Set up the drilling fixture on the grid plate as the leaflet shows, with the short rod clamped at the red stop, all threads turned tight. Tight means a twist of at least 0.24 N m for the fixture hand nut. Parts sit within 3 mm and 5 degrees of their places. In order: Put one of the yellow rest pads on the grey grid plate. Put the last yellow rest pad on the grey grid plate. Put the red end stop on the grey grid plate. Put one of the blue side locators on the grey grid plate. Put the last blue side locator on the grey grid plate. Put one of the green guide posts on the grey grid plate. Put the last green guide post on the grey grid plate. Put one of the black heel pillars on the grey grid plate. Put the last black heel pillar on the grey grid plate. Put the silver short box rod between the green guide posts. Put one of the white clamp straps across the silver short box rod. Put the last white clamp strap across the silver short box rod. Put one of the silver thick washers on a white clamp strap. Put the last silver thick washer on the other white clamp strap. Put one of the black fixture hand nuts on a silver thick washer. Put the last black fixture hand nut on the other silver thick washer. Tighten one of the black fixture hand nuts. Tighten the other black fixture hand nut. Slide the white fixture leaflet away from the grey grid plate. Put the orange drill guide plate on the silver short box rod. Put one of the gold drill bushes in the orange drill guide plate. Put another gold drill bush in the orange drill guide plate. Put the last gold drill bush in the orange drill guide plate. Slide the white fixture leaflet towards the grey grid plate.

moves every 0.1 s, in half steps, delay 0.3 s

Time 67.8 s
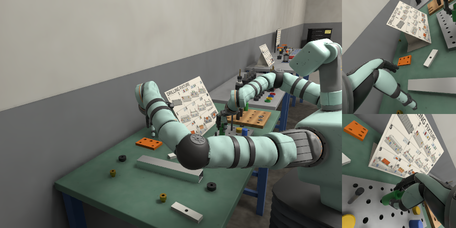C521 R556622523500600500462500592022t513521604i520554606m505556605e626567544 L477598472500600500520500402080t513510603i518411604m503410605e514577388

R503504499
R504504500
hold
R503496499
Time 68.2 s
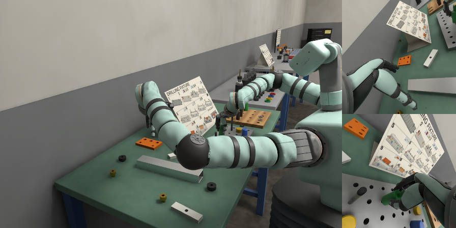C521 R556624523501600502462499592022t513521604i520554606m505556605e625568543 L477598472500600500520500402080t513510603i518411604m503410605e514577388

hold
hold
R504504500
R504512500
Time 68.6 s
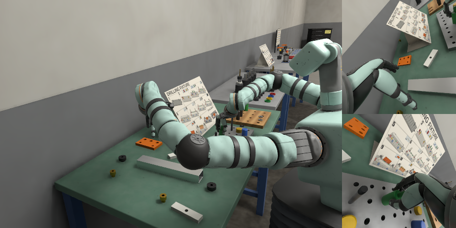C521 R556625523501600502462499592022t513521604i520554606m505556605e625568543 L477598472500600500520500402080t513510603i518411604m503410605e514577388

R503512499
R503506499
hold
hold
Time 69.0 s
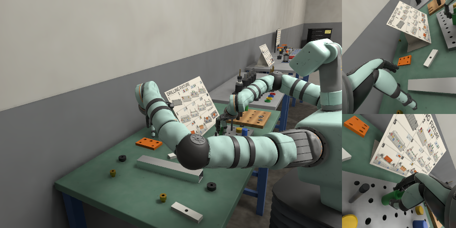C521 R556627523501600502462499592022t513521604i520554606m505556605e625570543 L477598472500600500520500402080t513510603i518411604m503410605e514577388

Rt500506499i500497499m500496499
Rt500499500i500499500m500499500
Ri500501500m500501500
Rt500499500i500502500m500502500
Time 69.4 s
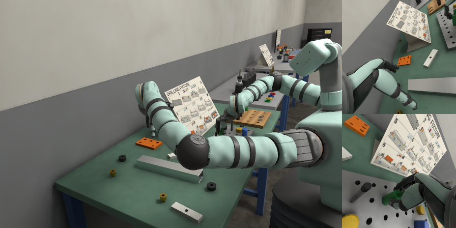C521 R556628522501600502462499592022t513521604i520554606m505556605e625570543 L477598471500600500520500402080t513510603i518411604m503410605e514577388

R503494499t500499500i500503500m500503500
R503488499t500498500i500503500m500503500
R504466502t500492500i500510500m500508500
R507444508t500488500i500514500m500512500e513478505
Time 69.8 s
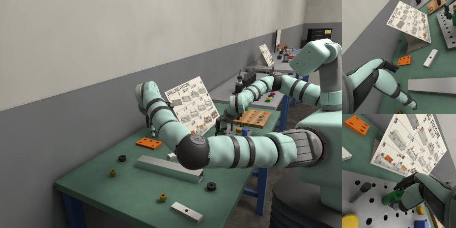C521 R556628523501600502462499592025t513519604i520555606m505557606e625570543 L477598472500600500520500402080t513510603i518411604m503410605e513577388

R520434531t500491500e533478519
R536438557
R545456578
R550478589
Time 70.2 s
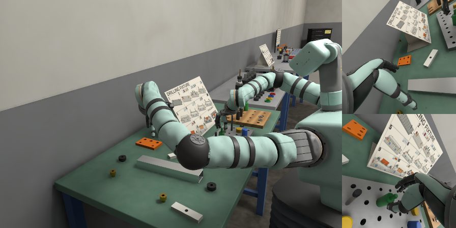C521 R557619524501600502462499592045t513510605i520567606m505567606e626567543 L477598471500600500520500402080t513510603i518411604m503410605e513577388

R553492593
R553498593
R553500593
R553502593500500500500e569536527
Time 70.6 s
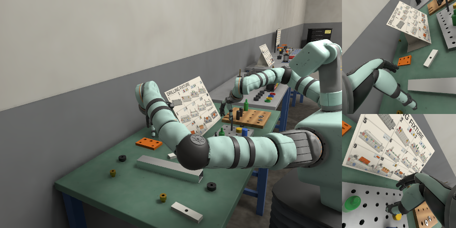C521 R565612539501600502462499592051t513507604i520571606m505571606e641564552 L477598472500600500520500402080t513510603i518411604m503410605e513577388

R555502594
R554504596
R552504595
R553502593
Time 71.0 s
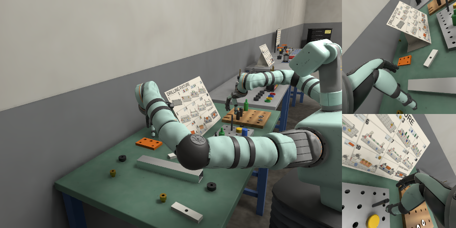C521 R578613563501600501461499592051t513507604i520571606m505571606e658570559 L477598472500600500520500402080t513510603i518411604m503410605e513577388

R553502593499502502500
R553502593
R553502593
R553502593
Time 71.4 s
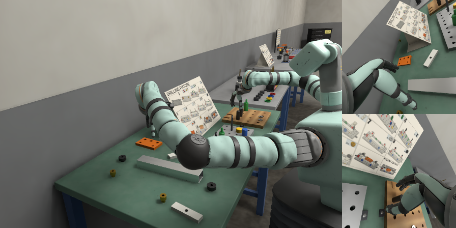C521 R589614584501600501462500592051t513507604i520571606m505571606e672575562 L477598472500600500520500402080t513510603i518411604m503410605e513577388

R551502592
R552502590
R552504590
R551504592
